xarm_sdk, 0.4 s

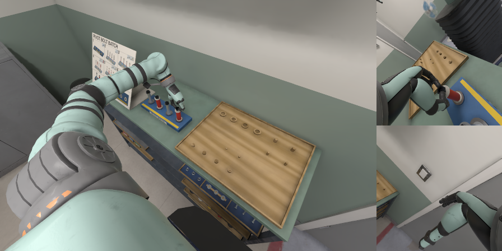R 406 -351 507, 0 0 -100, 100 0 0, 81, tips 13 -10 103, 18 89 104, 3 90 105. L 428 426 94, 0 0 -100, 4 100 0, 6, tips 15 -25 90, 15 -51 92, 6 -38 52. Base. Head 40 47. Camera 99 52 581, 45 44 -77, 64 -76 -6
right.set_servo_cartesian([405.6, -350.7, 507.3, -179.8, -0.1, 89.9])
right.set_gripper_position(850)
right.move_thumb(12.6, -10.4, 103.3)
right.move_index(17.8, 89.0, 104.3)
right.move_middle(3.4, 89.6, 105.3)
left.set_servo_cartesian([428.5, 426.4, 93.9, 180.0, 0.0, 178.0])
left.set_gripper_position(68)
left.move_thumb(15.2, -25.3, 90.3)
left.move_index(15.1, -50.8, 91.9)
left.move_middle(5.6, -38.0, 52.4)
base.move(0.0, 0.0, 0.0)
head.move(40.2, 46.9)

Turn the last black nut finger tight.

right.set_servo_cartesian([405.5, -350.6, 507.3, -179.8, 0.0, 90.0])
left.set_servo_cartesian([428.4, 426.2, 93.9, 180.0, 0.0, 178.0])
left.set_gripper_position(128)
left.move_thumb(15.1, -21.3, 90.4)
left.move_index(14.9, -55.2, 92.1)
left.move_middle(5.6, -37.5, 53.0)
base.move(0.1, -0.2, 0.0)
